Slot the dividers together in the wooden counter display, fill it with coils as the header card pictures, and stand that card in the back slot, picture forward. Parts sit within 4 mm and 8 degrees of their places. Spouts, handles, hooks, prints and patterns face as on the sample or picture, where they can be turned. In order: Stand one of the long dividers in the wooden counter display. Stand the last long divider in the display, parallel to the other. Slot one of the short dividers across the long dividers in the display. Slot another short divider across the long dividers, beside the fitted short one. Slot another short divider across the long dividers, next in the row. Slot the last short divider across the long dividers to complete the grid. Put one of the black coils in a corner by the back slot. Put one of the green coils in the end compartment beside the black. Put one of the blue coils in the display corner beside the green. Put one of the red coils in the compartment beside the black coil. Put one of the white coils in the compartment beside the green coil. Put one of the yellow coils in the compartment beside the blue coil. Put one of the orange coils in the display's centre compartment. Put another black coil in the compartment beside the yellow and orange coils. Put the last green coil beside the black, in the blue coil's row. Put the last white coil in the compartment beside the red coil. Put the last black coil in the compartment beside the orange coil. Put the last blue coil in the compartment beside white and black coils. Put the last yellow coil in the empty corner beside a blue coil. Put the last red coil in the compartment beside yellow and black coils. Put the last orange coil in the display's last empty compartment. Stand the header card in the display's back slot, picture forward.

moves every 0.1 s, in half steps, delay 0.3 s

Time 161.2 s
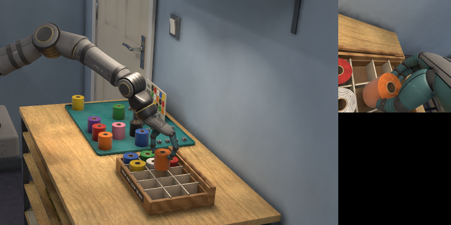C520 R505667629500600500589500455041t513511605i518566605m503565605e414601675

hold
hold
hold
R498508500
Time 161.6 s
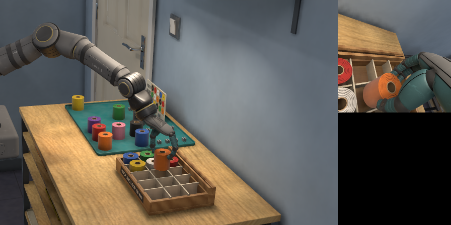C520 R504667629500600500589500455042t512512604i518566605m503566605e413601675

R498516500
R498526500
R500534500
R500544500
R500552500
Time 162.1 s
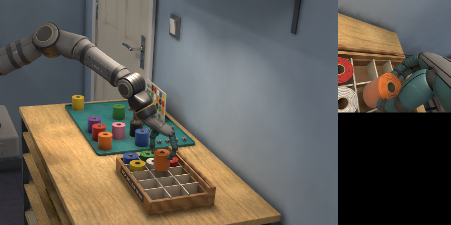C520 R504668629500600500589500455042t512512604i518566605m503566605e414601675

R500552500
R500548500
R500532500
hold
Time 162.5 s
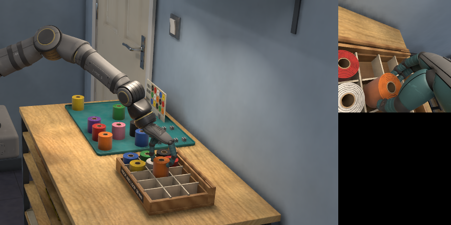C520 R504675629500600500589500455042t512512604i518566605m503566605e415603675

hold
hold
Rt501513498i499492499m501495499
R500498500t500504500i500497500m500498500
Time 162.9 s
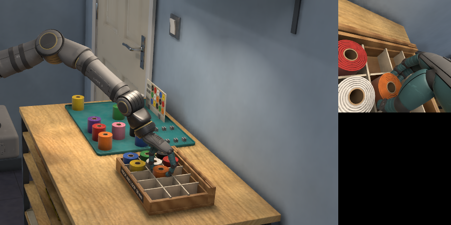C520 R504681629500600500589500455042t512512604i518566605m503566605e416605674

Rt500499500i500501500m500501500
Rt500499500i500501500m500501500
Rt500499500i500502500m500502500
Rt500498500i500502500m500503500
Rt500497500i500503500m500503500
Rm500503500
R500484500t500499500
R499458502t501500500
R492442527t501497500i500504500m500504500
R482444564
